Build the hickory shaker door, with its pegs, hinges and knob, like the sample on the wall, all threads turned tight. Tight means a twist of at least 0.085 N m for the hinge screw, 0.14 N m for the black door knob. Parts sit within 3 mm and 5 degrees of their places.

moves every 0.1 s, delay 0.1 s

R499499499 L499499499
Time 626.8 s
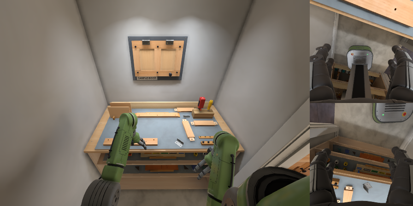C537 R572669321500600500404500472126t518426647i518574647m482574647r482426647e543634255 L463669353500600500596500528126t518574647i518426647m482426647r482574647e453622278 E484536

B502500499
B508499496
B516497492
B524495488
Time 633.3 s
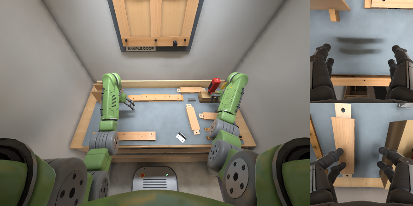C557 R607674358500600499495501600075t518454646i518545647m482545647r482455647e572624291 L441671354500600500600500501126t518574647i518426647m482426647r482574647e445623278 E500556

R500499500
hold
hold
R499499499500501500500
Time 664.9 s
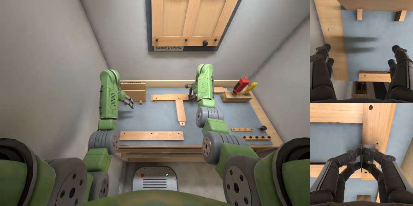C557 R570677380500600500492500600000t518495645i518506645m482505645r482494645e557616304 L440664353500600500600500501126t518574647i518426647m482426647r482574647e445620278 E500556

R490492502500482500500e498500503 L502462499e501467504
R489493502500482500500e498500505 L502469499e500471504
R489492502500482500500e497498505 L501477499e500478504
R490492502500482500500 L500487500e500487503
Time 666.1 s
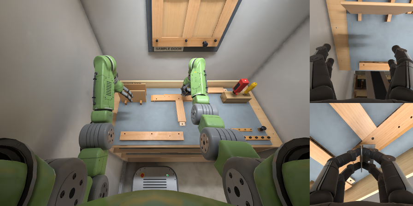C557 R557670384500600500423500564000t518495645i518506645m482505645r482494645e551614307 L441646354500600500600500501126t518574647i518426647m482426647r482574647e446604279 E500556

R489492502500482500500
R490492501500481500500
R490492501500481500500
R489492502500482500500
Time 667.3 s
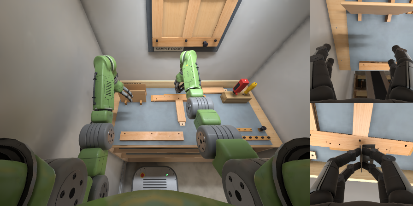C557 R543662388500600500401500485000t518495645i518506645m482505645r482494645e545607312 L441646353500600500600500501126t518574647i518426647m482426647r482574647e446604279 E500556

R489493501500482500500
R490492502501482500500
R490492502501482500500
R490492501500482500500
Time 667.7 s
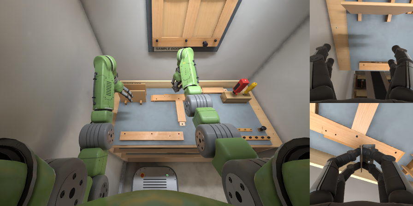C557 R539659390500600499409500458000t518495645i518506645m482505645r482494645e543604313 L441646353500600500600500501126t518574647i518426647m482426647r482574647e446604279 E500556

R490492501500481500500
R490492501500481500500
R490492501500482500500
R490493501500482500500
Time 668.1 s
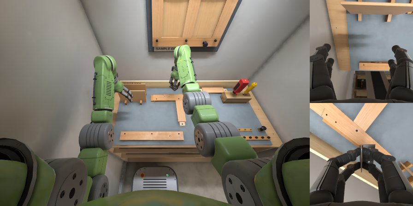C557 R534656391500600500427500432000t518495645i518506645m482505645r482494645e540601314 L441646353500600500600500501126t518574647i518426647m482426647r482574647e446604279 E500556

R489493501500482500500
R489492501500482500500
R490492501500482500500
R491492502501482500500
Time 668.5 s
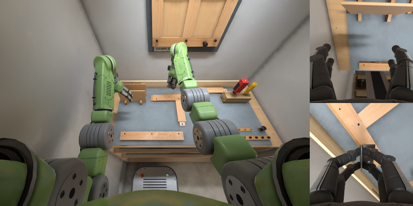C557 R529653393500600499448500414000t518495645i518506645m482505645r482494645e538597316 L441646353500600500600500501126t518574647i518426647m482426647r482574647e446604279 E500556

R491493501500482500500
R490492501500481500500
R490492501500482500500
R491493501500483500500
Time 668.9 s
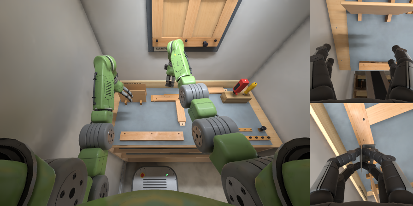C557 R524650394501600499474500403000t518495645i518506645m482505645r482494645e535593318 L441646353500600500600500501126t518574647i518426647m482426647r482574647e446604279 E500556

R491493500500484501500
R493494500501488501500
R496496499501492500500
hold
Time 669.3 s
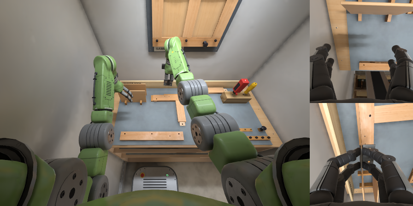C557 R520648395500600500497500400000t518495645i518506645m482505645r482494645e534589319 L441646353500600500600500501126t518574647i518426647m482426647r482574647e446604279 E500556

R501497498500499500500
R501498498
hold
hold
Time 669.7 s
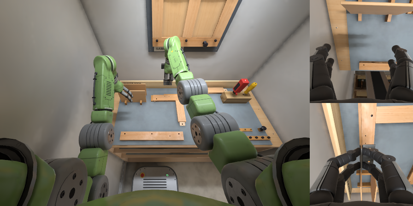C557 R520647396501600500501500400000t518495645i518506645m482505645r482494645e533588319 L441646353500600500600500501126t518574647i518426647m482426647r482574647e446604279 E500556

hold
R501499497
L501499499
R501499497
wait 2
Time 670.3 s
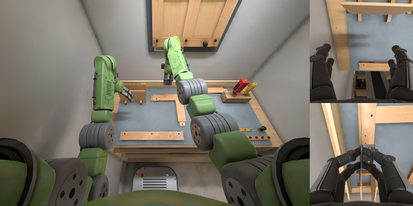C557 R520648395501600500501500400000t518495645i518506645m482505645r482494645e533588319 L442646354500600500600500501126t518574647i518426647m482426647r482574647e446604279 E500556

hold
R501500497 L500501498
R501506497e500505502 L500506498e500507502
R501514498e500512502 L501514499e500515503
R501521498e500518502 L501521499e500521503
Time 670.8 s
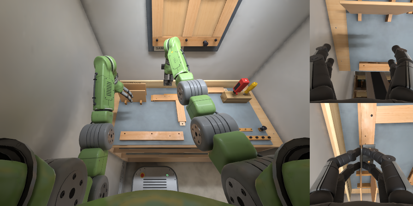C557 R520648395501600500501500400000t518495645i518506645m482505645r482494645e533588319 L442647354500600500600500501126t518574647i518426647m482426647r482574647e446604279 E500556

R501525498e500520502 L500525499e500524502
R500524498e500520501 L500524499e500524502
R500521498e500520502 L501522498e500522502
R501519498e500520502 L501520498e500521502
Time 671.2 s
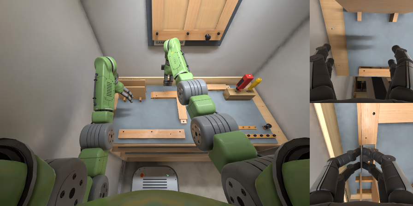C557 R520649395501600500501500400000t518495645i518506645m482505645r482494645e533589319 L442648354500600500600500501126t518574647i518426647m482426647r482574647e446605279 E500556

R501520497e500520502 L500521498e500523502
R501521497e500520501 L500521499e500523503
R500519498e500519502 L500519499e500520503
R500513498e500516502 L501513499e500516503
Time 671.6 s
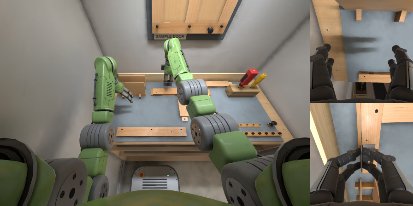C557 R520649395501600500501500400000t518495645i518506645m482505645r482494645e533588319 L442648354500600500600500501126t518574647i518426647m482426647r482574647e446604279 E500556

Re500508502 L501506499
L500500499
R501498498
hold
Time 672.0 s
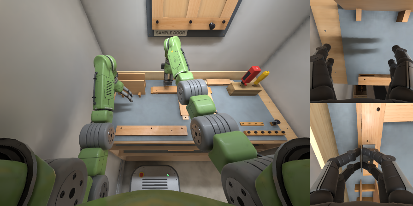C557 R520647395500600500501500400000t518495645i518506645m482505645r482494645e533589319 L442646354500600500600500501126t518574647i518426647m482426647r482574647e446604279 E500556

hold
R500504498
R500508498
R500506498
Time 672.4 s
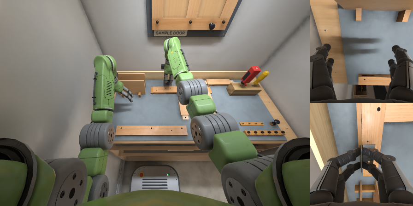C557 R520649395501600500501500400000t518495645i518506645m482505645r482494645e533589319 L442646354500600500600500501126t518574647i518426647m482426647r482574647e446605279 E500556

hold
hold
hold
R503507498500499500500
R505515499500498500500
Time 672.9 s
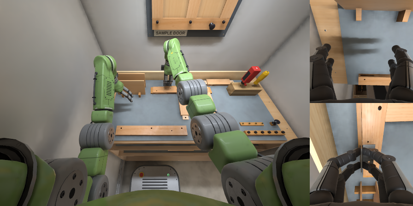C557 R520650396501600500501500400000t518495645i518506645m482505645r482494645e533589319 L442646354500600500600500501126t518574647i518426647m482426647r482574647e446605279 E500556

R506517499500498500500
R505515499
R502511499
R501507498
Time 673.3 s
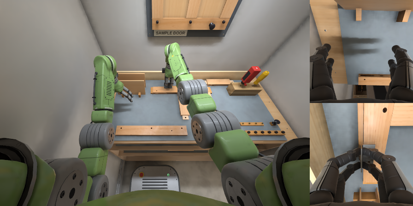C557 R522657396501600499503499400000t518495645i518506645m482505645r482494645e534590320 L442646354500600500600500501126t518574647i518426647m482426647r482574647e446605279 E500556

R499502497
R498500497
R500500497
R502500497
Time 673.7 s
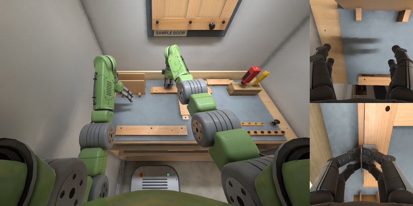C557 R522659396501600500503500400000t518495645i518506645m482505645r482494645e534589320 L442646354500600500600500501126t518574647i518426647m482426647r482574647e446605279 E500556

R503500497
R504500497
hold
R501500496
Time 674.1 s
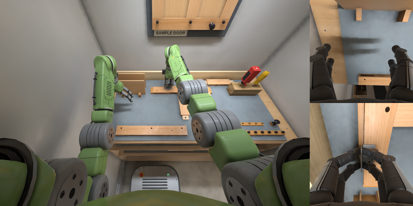C557 R522659396501600500503500400000t518495645i518506645m482505645r482494645e534590320 L442646354500600500600500501126t518574647i518426647m482426647r482574647e446605279 E500556

R500500496
R499500496t500521487i500468479m500467476r500531480
Rt500508497i500488495m500487494r500512495
Rt500499500i500501500m500500501r500500501
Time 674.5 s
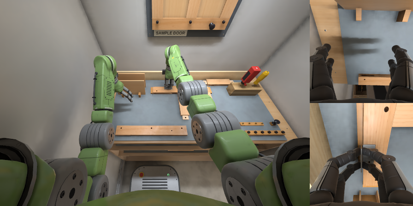C557 R522659396501600500503500400000t518495645i518506645m482505645r482494645e534591319 L442646354500600500600500501126t518574647i518426647m482426647r482574647e446605279 E500556

Rt500499500m500501500r500499500
Rt500499499i500501499m500501499r500499499
Rt500499499i500502500m500502499r500499499
Rt500494500i500506500m500507500r500495500
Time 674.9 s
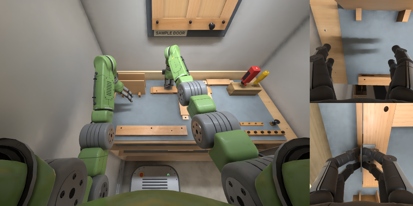C557 R522659396501600500503500400001t518492646i518508646m482508646r482491646e534591319 L442646354500600500600500501126t518574647i518426647m482426647r482574647e446605279 E500556

Rt500489501i500510501m500512501r500490501
Rm500510501
Rt500495501
Rm500502500r500498500
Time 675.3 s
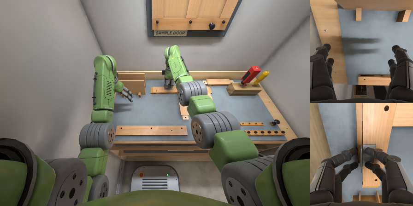C557 R522659395501600500503500400018t518482646i518517646m482517646r482483646e534591319 L442646354500600500600500501126t518574647i518426647m482426647r482574647e446605279 E500556

hold
hold
R500488497
R500477497
R501472498
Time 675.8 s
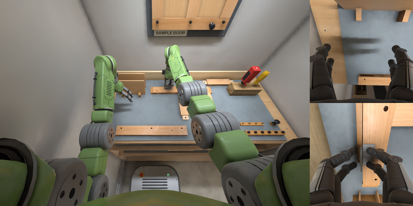C557 R522658395501600500503500400022t518481647i518519646m482519647r482481647e534592319 L442646354500600500600500501126t518574647i518426647m482426647r482574647e446605279 E500556

R501474498
R501484498
R501494497
hold
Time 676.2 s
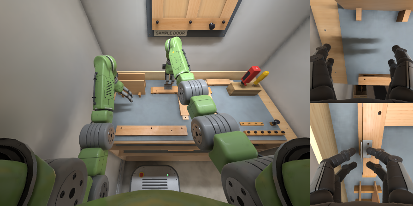C557 R522648396501600500503500400022t518481647i518519646m482519647r482481647e534589319 L442646354500600500600500501126t518574647i518426647m482426647r482574647e446605279 E500556

hold
R500500498
B500493500
B500481500
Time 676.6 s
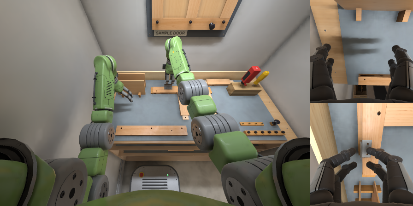C557 R522648395501600500503500400022t518481647i518519646m482519647r482481647e534589319 L442646354500600500600500501126t518574647i518426647m482426647r482574647e446605279 E500556

B499468500
B499457500
B499449499
B499443499
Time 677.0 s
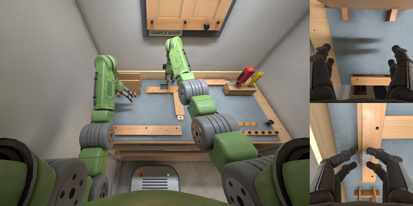C557 R523648395501600500503500400022t518481647i518519646m482519647r482481647e537589319 L443646354501600500600499501126t518574647i518426647m482426647r482574647e449605279 E500556

B499441499
B500443500
B500449500
B499455500
